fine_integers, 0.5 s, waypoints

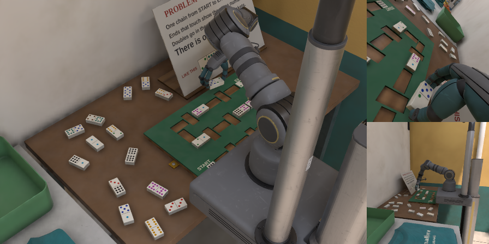R 446 -208 67, 0 0 -100, 25 97 0, 49, tips 13 8 104, 17 70 105, 4 70 105. Base. Camera -298 670 1017, 51 -50 -70, -70 -71 0
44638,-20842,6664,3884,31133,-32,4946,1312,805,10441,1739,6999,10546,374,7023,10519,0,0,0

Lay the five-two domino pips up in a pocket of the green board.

41684,-26168,4667,204,31455,-12,3398,1315,2068,10342,1720,6225,10473,397,6511,10429,24,1,-3
